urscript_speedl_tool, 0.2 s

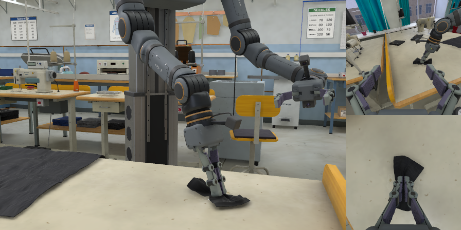R 101 266 677, 25 93 -26, -71 0 -71, 3. L 326 90 814, -50 21 -84, -84 13 53, 106. Camera 287, 0 15 99, 100 -1 0

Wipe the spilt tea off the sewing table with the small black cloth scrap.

speedl(in_tool([0.007, 0.049, 0.003, 0.00, 0.00, 0.00]), a=5) # right
rq_move(252) # right
speedl(in_tool([0.000, 0.000, -0.004, 0.00, 0.00, 0.00]), a=5) # left
rq_move(0) # left
